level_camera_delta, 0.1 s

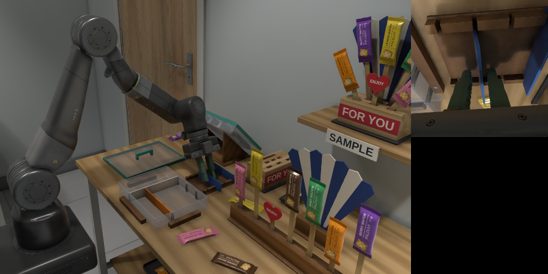R 16 595 1019, 26 91 -33, 79 -1 61, 20. Base. Camera 628, 0 41 91, 100 -1 0

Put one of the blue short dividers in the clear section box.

R499500501500500500480
